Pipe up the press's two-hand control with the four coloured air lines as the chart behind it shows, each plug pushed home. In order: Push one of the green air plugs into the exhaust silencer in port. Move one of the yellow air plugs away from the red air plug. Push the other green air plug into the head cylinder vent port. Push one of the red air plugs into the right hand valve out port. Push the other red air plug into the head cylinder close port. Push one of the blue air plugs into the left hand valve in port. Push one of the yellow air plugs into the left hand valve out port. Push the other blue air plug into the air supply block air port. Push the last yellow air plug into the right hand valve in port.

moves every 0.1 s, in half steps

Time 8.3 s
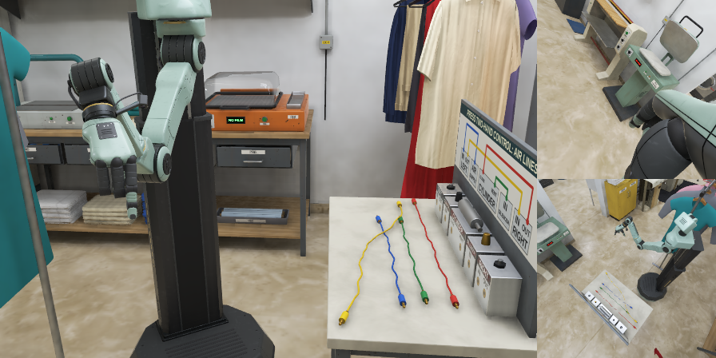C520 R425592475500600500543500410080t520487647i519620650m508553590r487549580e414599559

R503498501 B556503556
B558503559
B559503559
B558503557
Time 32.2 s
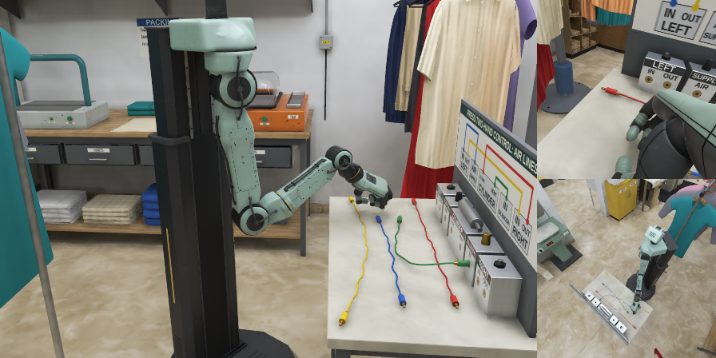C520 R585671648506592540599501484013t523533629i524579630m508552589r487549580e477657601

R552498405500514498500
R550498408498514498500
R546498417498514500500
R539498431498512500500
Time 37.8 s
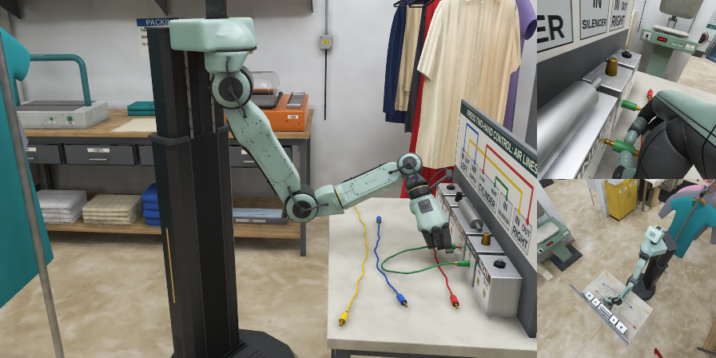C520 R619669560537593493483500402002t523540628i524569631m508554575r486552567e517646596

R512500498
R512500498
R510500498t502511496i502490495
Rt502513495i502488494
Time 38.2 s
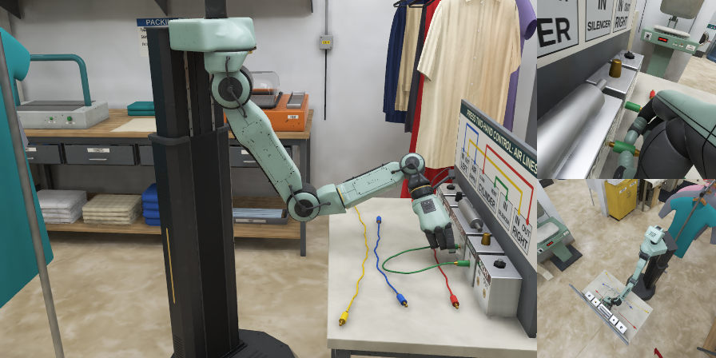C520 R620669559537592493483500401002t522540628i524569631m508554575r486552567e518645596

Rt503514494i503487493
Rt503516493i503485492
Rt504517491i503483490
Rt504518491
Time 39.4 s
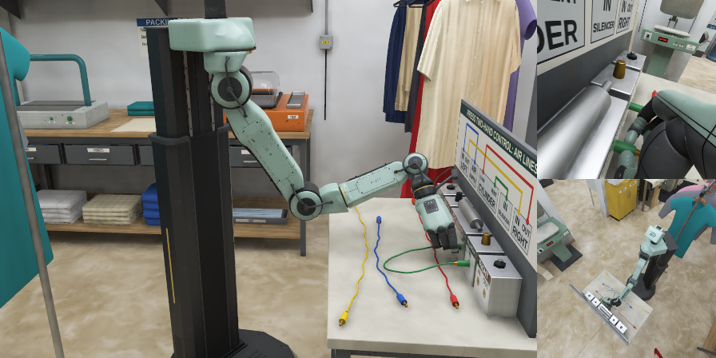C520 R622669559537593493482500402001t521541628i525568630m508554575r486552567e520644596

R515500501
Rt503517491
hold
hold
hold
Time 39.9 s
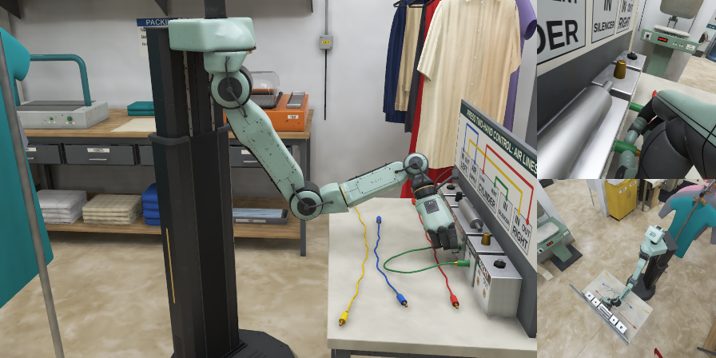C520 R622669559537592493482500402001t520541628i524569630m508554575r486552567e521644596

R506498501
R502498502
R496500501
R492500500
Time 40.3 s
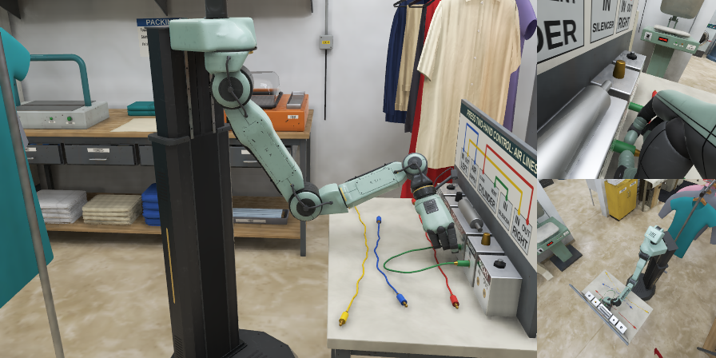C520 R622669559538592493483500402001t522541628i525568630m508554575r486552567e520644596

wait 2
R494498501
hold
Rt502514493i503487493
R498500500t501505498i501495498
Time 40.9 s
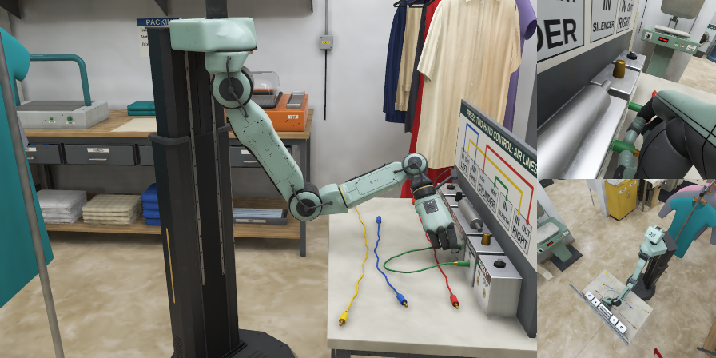C520 R622669559537593493483500401001t522541628i525568630m508554575r486552567e520644596

R500498500t499500500i499500500
R502498500t499499500
R502498500i499500499
R500496500t500499499i499501499
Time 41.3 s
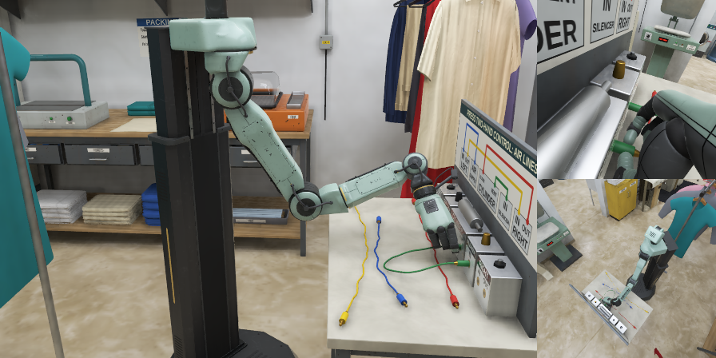C520 R622669559537593493483500402004t522539629i525570631m508554575r486552567e520644596

Rt500498499i499503499
Rt501493499i499508499m500499504r500498503
R500498500t501494501i499508500m500498508r501497507
Rt500497500m500498509r501497508
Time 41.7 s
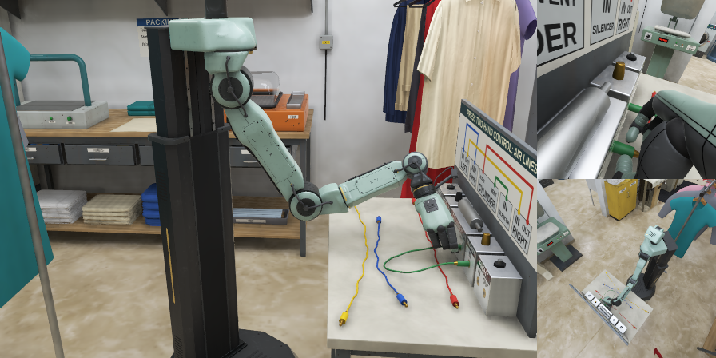C520 R622668559537593493483500401013t522533628i524577630m508553580r486550571e520644596

Rm499500507r500499507
R498498498t500501500m499500506r500500505
R493482495
R487466486m500500502r500500502
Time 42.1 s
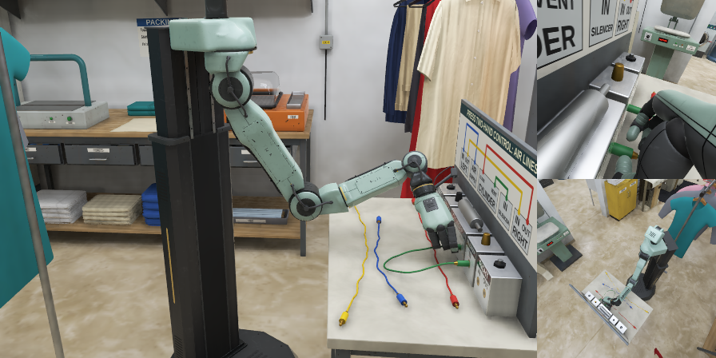C520 R621667559537592493483500402013t522533629i523579630m508552589r487549579e520644596

R481468459
R479480427500498500500
R478490404
R476498395500498498500
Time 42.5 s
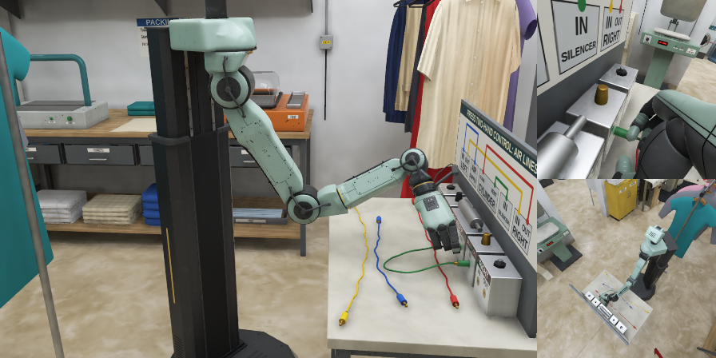C520 R617662544537593494484500401013t522533629i523579630m508552589r486549580e518645590

R476506393
R476512395500498498500
R478520394500498498500m500500501
R478526396
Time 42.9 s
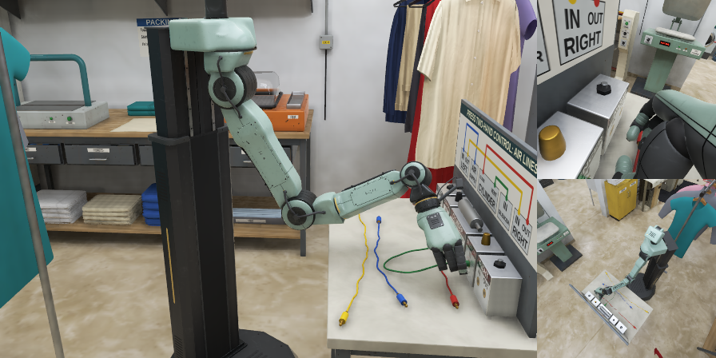C520 R613664521539592495486501401013t522534629i523579630m508552589r486549580e515645581

R479528408498498498500
R482524424
R486520444
R491514459500500498500
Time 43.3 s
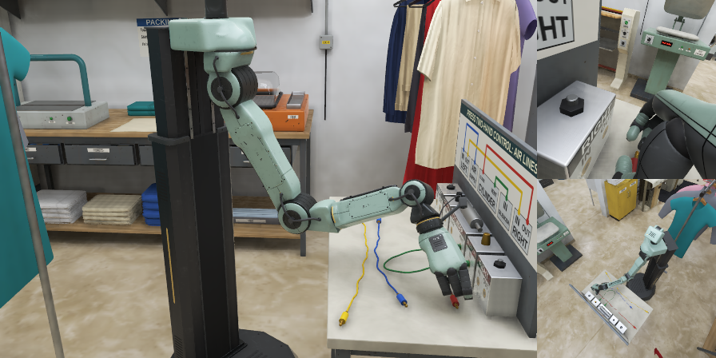C520 R609670504539592495487500401013t522534629i523579630m508552590r486549580e513645575

R496506478
R499502494
hold
hold
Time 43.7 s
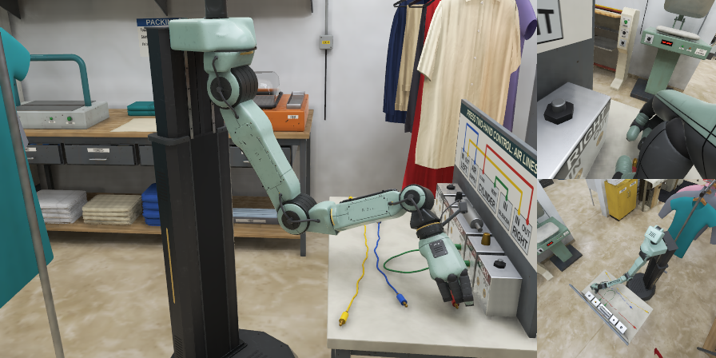C520 R608670501540592495487500401013t522534629i523579630m508552590r486549580e513644573

R504510501
R506522501
R506532499
R502536500
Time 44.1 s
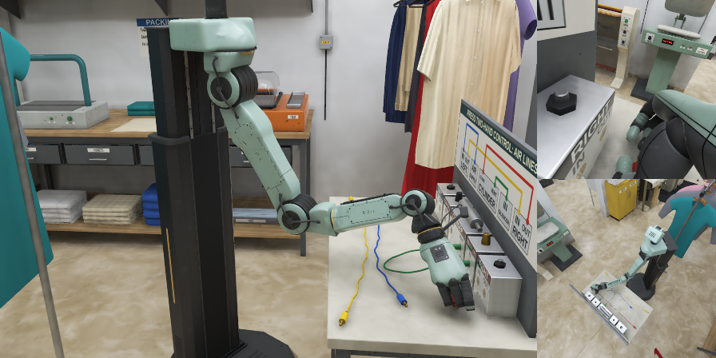C520 R610675501540592495487500401013t522534629i523579630m508552590r486549580e513645574

R500526500
R500514500
R496506501
R490502502
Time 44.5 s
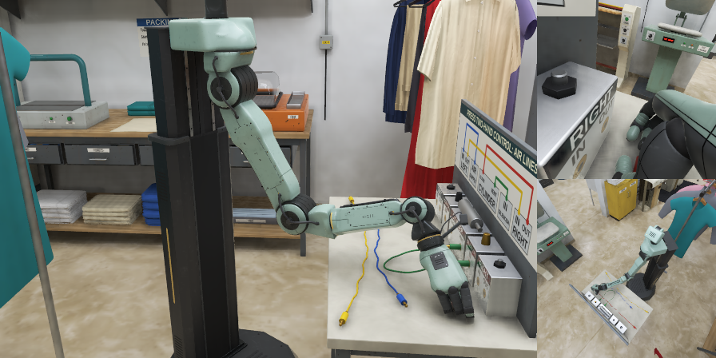C520 R610679501540592495487500401013t522534629i523579630m508552590r486549580e512645574

R480500502
R472500504
R474500503
R482500504
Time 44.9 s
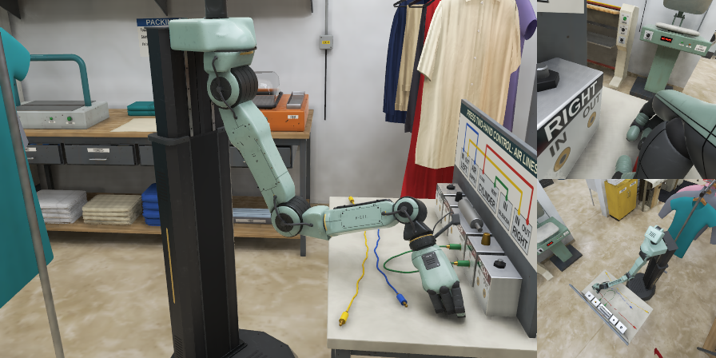C520 R604679502540592495487500401013t523534629i523579630m508552590r486549580e508647576

R494496501
R502492500
hold
hold
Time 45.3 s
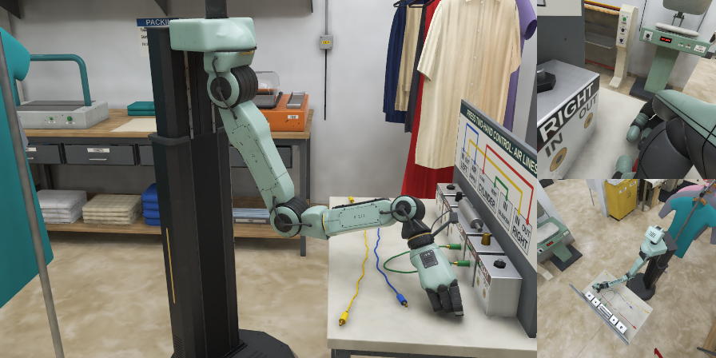C520 R604678502540592495487500401013t523534629i523579630m508552590r486549580e508647576

hold
hold
R494480501498498502500
R488464502495494507500
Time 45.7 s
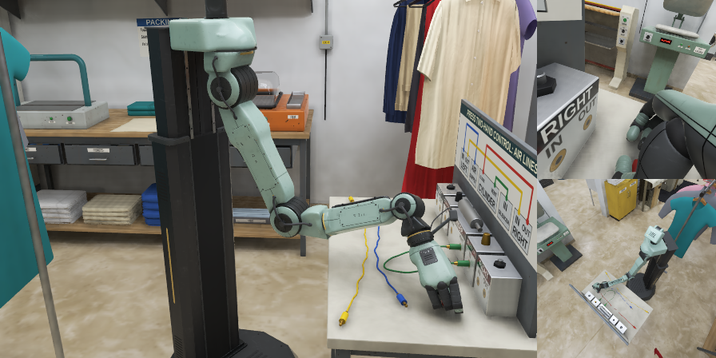C520 R603675502539592494488499401013t523534629i523579630m508552590r486549580e508648576

R487466505487482517500
R488478509481470526500
R488488509476462534500
R488494509473458536500
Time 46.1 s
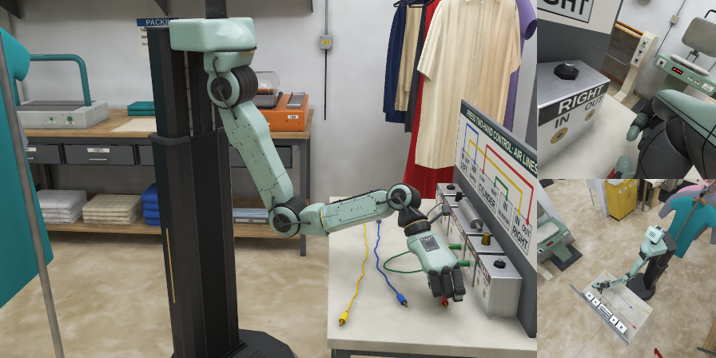C520 R600671503524596488509486401013t523534629i523579630m508552590r486549580e507648577

R488496511473458536500
R490496510473456536500
R494498511471456537500
R496500511471458537500
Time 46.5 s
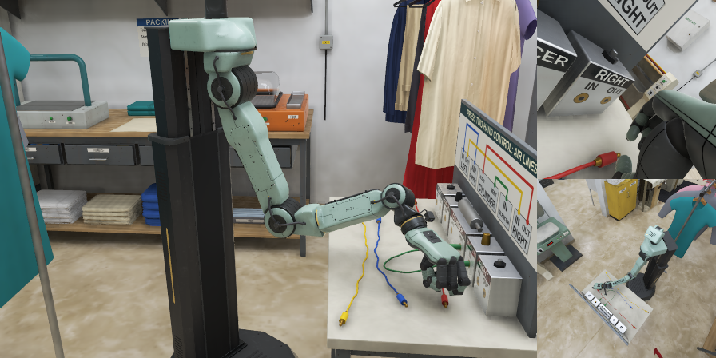C520 R597670505501595468550472418013t523534629i523579630m508552590r486549580e503650580

R500500508473458538500
R502500510473458538500
R506500509473456536500
R508500509473456536500
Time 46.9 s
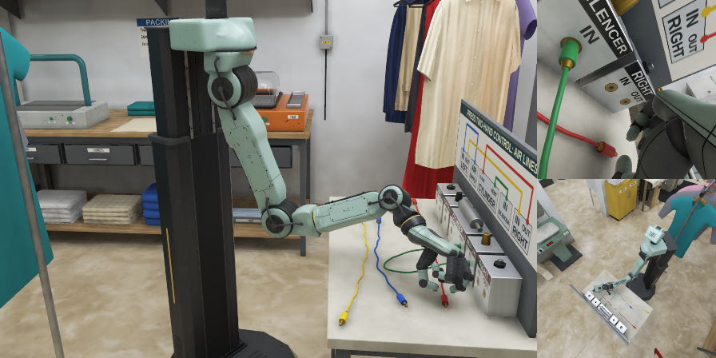C520 R597669506489584447581477446013t523534629i523579630m508552590r486549580e501651583

R510500508473458536500
R510502508473460536500
R509502506476462532500
R507502505479468527500
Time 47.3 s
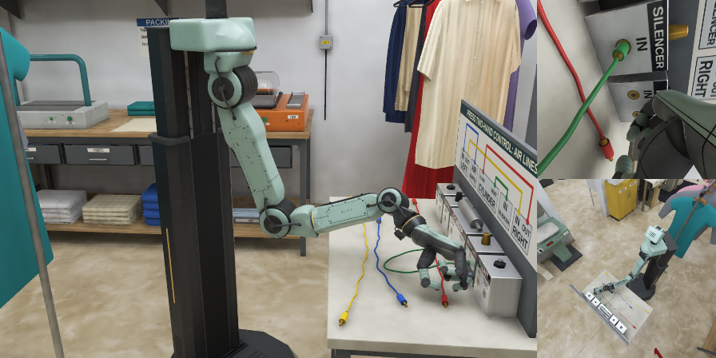C520 R599669506487570430596490473013t523534629i523579630m508552590r486549580e500652584

R505500503484476522500
R503500504491482514500
R502500502495490507500
hold
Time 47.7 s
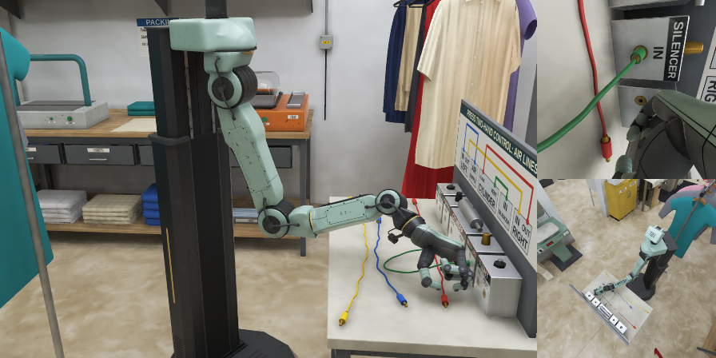C520 R600669507490562422599500487013t523534629i523579630m508552590r486549580e499652585

hold
hold
R500504500500504500500
R498508500500508500500
R498514500500512500500
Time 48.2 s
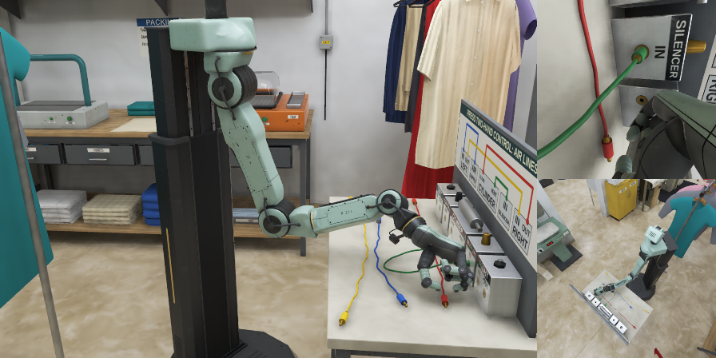C520 R599669507488562422599500485013t523534629i523579630m508552590r486549580e499652585

R498520498500516500500
R498528498500512500500
R498532500500508500500t500501500i500498500
R498526502t500505500i501495500
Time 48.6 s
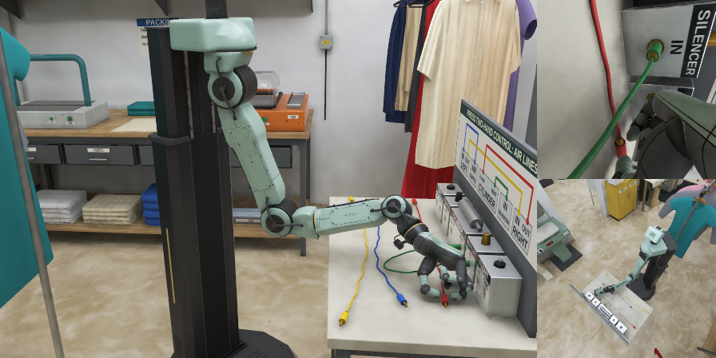C520 R599675507481562424597500475012t523534629i523579630m508552590r486549580e501652585

R500514502
Ri500495500
Ri500495500
Rt500501500
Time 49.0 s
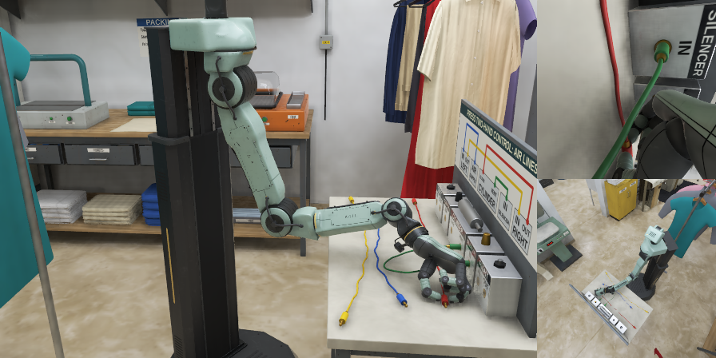C520 R599677507481562424597500475005t522539629i524573631m508552590r486549580e501652585

Rt500502500i501495500
Rt500502500i501495500
Rt500500499i500498499
Rt501505497i501495497m500500497r500500498
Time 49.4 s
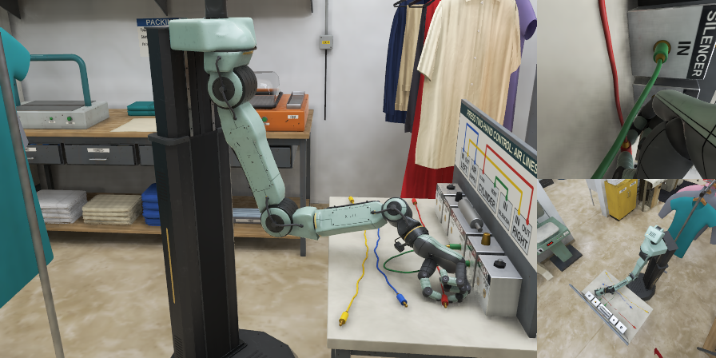C520 R599677507481562424597499475003t522539629i524571631m508552590r486549580e501652585

Rt501510495i502491494m500499496r500500496
R498500498t501510495i502490494m500500496
R498490500t501511496i502489495m500500496r500500497
R500478500500498500500t501509497i502491496m500500496r500500497
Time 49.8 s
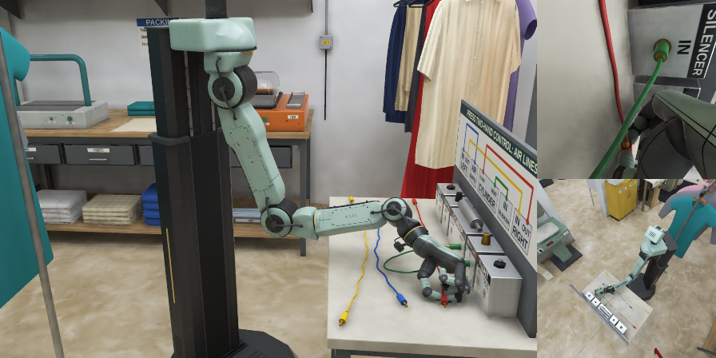C520 R598676507480562424597500475001t523540628i524570630m508552585r486549575e500652585

R502470498500486500500t500505498i501494497m500500496r500500497
R500468498502472500500t500504499i500495498m500500496r500501497
R500476498500462500500t500505498m500500496r500501497
R501484496500458500500t501506498i501493497m500500496r500501497
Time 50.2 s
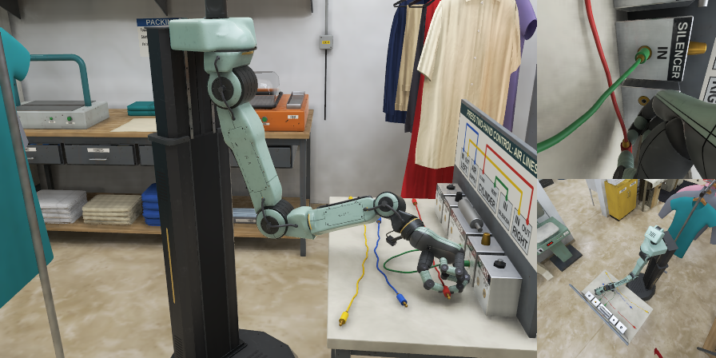C520 R599670507495562422600500493001t522540628i524570631m508552579r486550571e496653585

R501492494500456500500t501508497i502492496m500501497r500501497
R501494494500456500500t501509496i502491495
R499496494500456500500t501510495i502490494m500502499r500501498
R501496494502456500500i502489494r500501499
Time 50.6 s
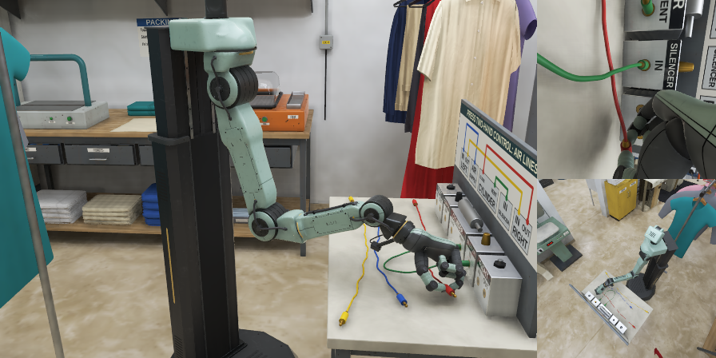C520 R601668506520562424596501526002t522541628i525570631m508553576r486551568e491654583

R503496493502456500500
R502496491500454500500
R502498491502452500500
R502496489502446500500
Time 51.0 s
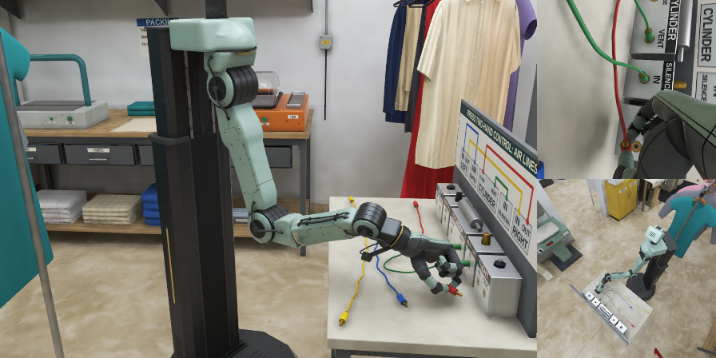C520 R602668505542562433584501554002t522541628i525570631m508554576r486551568e492653576

R503494487502440500500
R505496487502438502500
R507496486500438502500
R507496486500440502500
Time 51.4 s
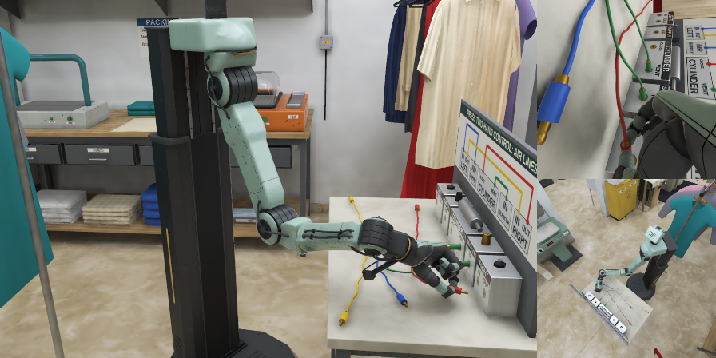C520 R604667504569562462548501588002t522541628i525570631m508554576r486551568e499646561

R509496486502444502500
R512498487502454502500
R514502491502464502500
R517504494502480502500t502509496i501490495
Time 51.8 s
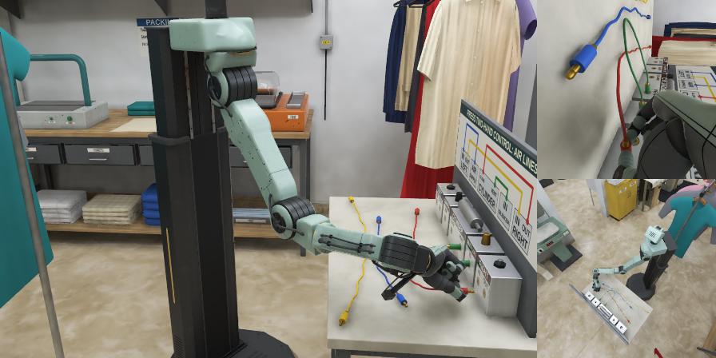C520 R607667502578562488515500599002t522541628i525570631m508554576r486551568e509634546

R516506497500494502500t502510496i501489494
R508504500t502508496i501491495
Rt501505498i501495497m500500499r500501499
Rt501504498
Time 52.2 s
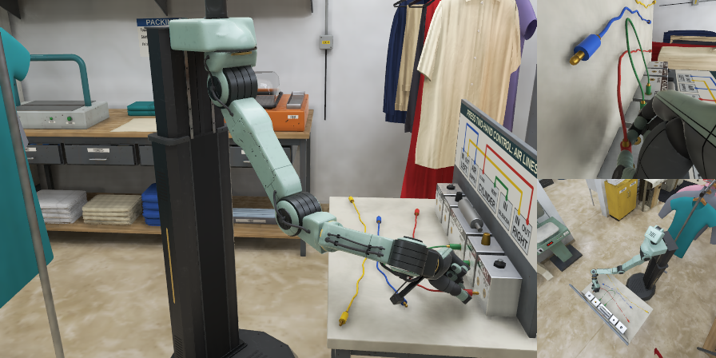C520 R609667502578562491512500599002t523540628i524570631m508554576r486552567e511631544

Rt500504498
R502500500500498500500t500506498i501494497m500500501r500499501
R510500498t500508497i501492496
R516498497500496500500t501508497
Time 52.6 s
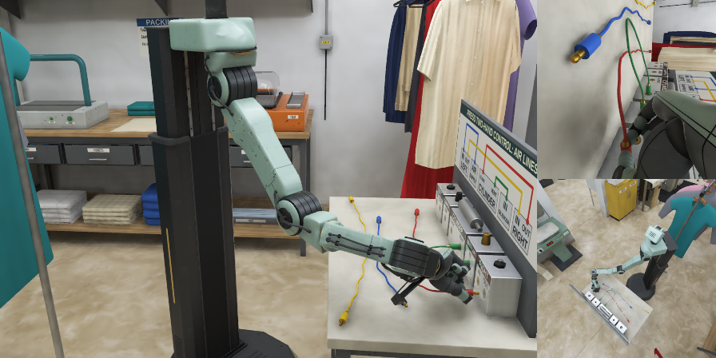C520 R610667502578562491511500599003t523540628i524570630m508554576r486551568e512630543

R514498497t501509497i502491496
R512500498
R512500498
R512498498
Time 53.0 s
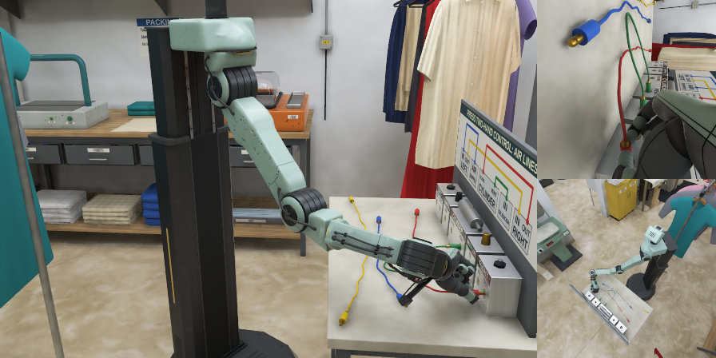C520 R613667501578562493510500600002t523541629i525570631m508554576r486551568e515627541

R510500498
R510500498t501510495i501489494
Rt501512494i502488493
R508500498t502514493i503486492
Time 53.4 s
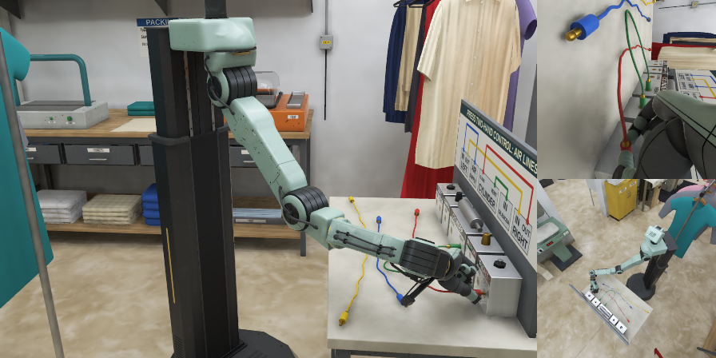C520 R614667501578562493510500600002t523541628i524570631m508554576r486551568e516626540

Rt502516492i503484491
Rt502518491i503482489
Rt502519490i503481488
Rt502520490i504480488
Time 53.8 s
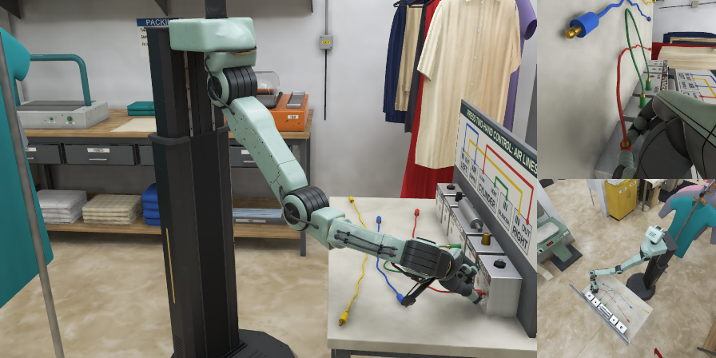C520 R615667501578562493510500600002t523541628i524570631m508554576r486551568e516626540

R506500499t502521489i504480487
R510500498
R512500500i504479487
R516500499
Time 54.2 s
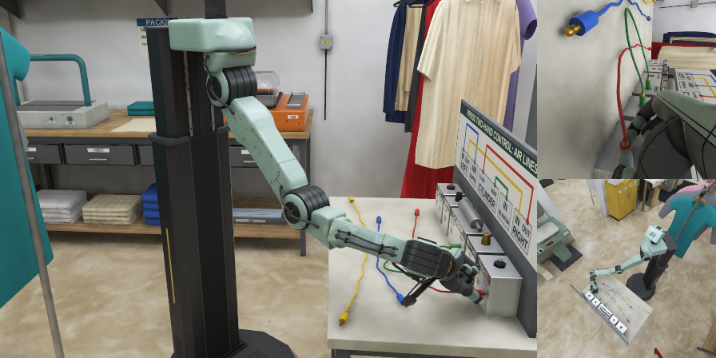C520 R615667501578562493510500600002t523541628i525570631m508554576r486551568e516626540

R518500496
R518500496
R520500496
hold
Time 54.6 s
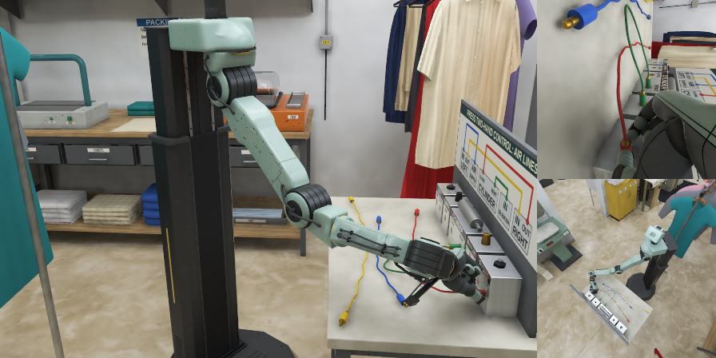C520 R617667501578562493509500600002t524541628i524570631m508554576r486551568e517624539

R513500495
hold
hold
R510500498
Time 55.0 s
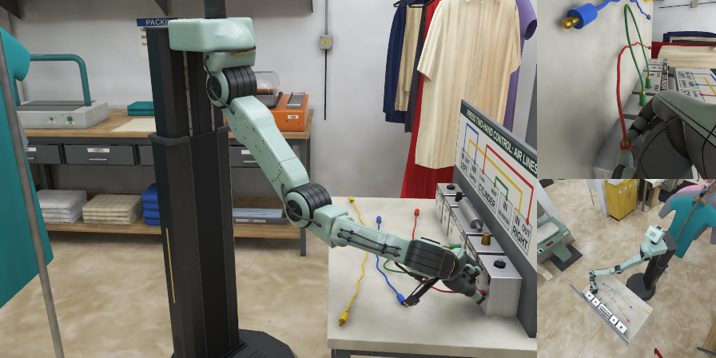C520 R617667501578562493509500600002t524541628i524570631m508554576r486551568e518624539

R504500499
R500500500
R496500501
R496500501
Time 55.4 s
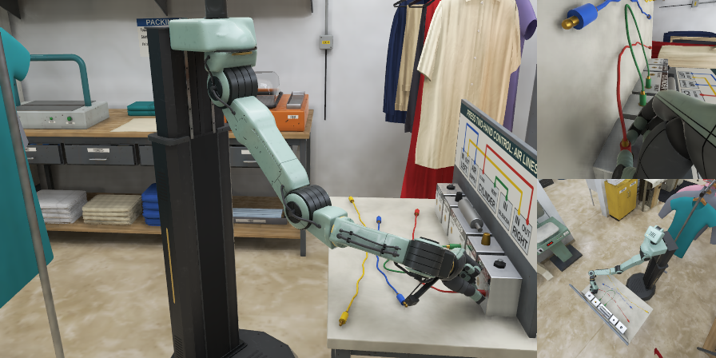C520 R617667501578562492510500600002t523541629i524570631m508554576r486551568e517625540

Rt501517490i504483489m500500499r500501499
R496500501t501517491
Rt501519489i504481488
Rt501516492i503485491
R498500500t501505497i501494497
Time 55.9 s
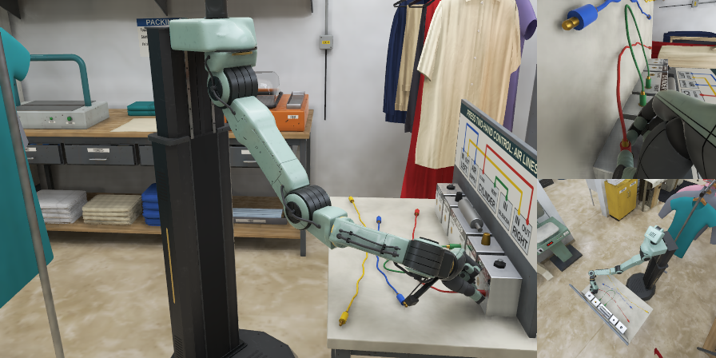C520 R616667501578562492510500600002t523541629i524570631m508554575r486552567e517625540

R500500500t500499500i500501500
hold
R502498500t500499500i500501500
R502496500t501499500i500501500
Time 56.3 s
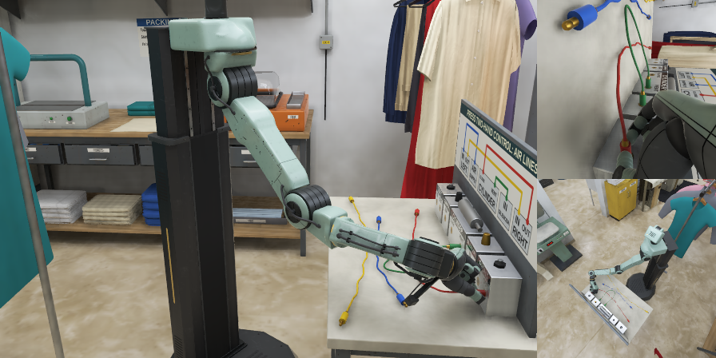C520 R616667501578562492510500600004t523539629i524572632m508554575r486552567e517625540

Rt500497500i499503500
Rt500493500i499508499m500499504r500498504
Rt499494500m500499507r500498506
Rt499497500m500500507r500499506
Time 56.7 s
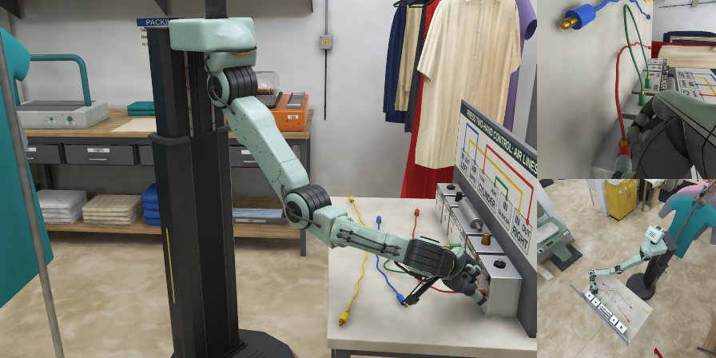C520 R617667501578562492510500600013t523534629i523579631m508553579r486550571e517625540

Ri500501500m500500507r500499507
R498496500m500500506r500499506
R493482506500502502500i500499500m500499505r500498505
R489470517505504503500m500499503
